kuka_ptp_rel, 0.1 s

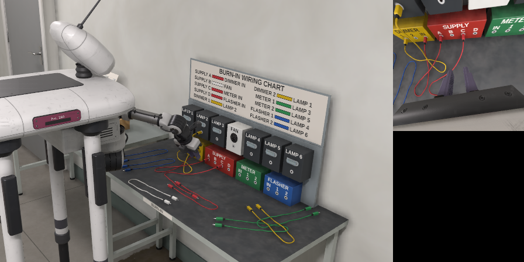R joints -74 101 89 132 -65 -73 -77, 720 73 129, 57 12 -81, 20 -98 0, 24. Torso joints 595. Camera -460 -1277 922, 62 70 -35, 76 -65 4

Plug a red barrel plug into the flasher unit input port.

PTP_REL {A1 2.18, A2 0.35, A3 0.87, A4 -0.30, A5 0.17, A6 -4.47, A7 -7.69}
SET_torso({t1 1.5})
